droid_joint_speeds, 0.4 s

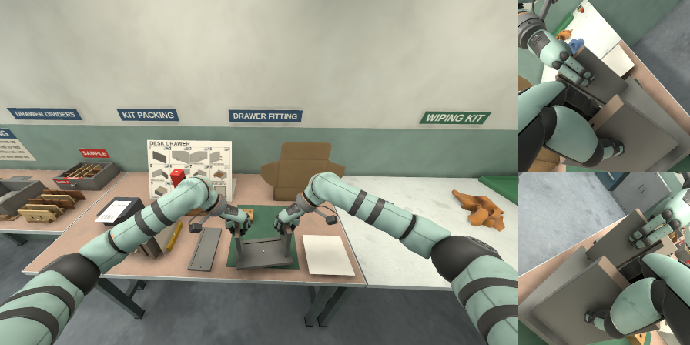R joints 60 43 -53 89 120 -81 -27, 473 -73 139, 0 1 -100, -13 99 1, 7, tips 13 29 103, 17 49 105, 5 49 105. L joints 49 41 -38 103 104 -87 -1, 452 77 156, -1 -2 -100, -16 99 -2, 7, tips 12 -25 105, 18 -45 104, 5 -46 104. Torso joints 289. Base. Camera 123 4 631, 81 3 -59, 3 -100 0

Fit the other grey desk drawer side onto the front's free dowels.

[-0.02, -0.03, 0.00, -0.05, -0.02, 0.01, -0.04, 1.00, 0.000, 0.000, 0.000, 0.000, 0.000, 0.000, 0.000, 0.000, 0.000, -0.07, -0.06, 0.03, -0.06, -0.06, -0.01, -0.07, 1.00, 0.002, -0.002, -0.004, 0.001, -0.002, 0.004, 0.000, 0.000, 0.000, -0.003, 0.000, 0.000, 0.000]
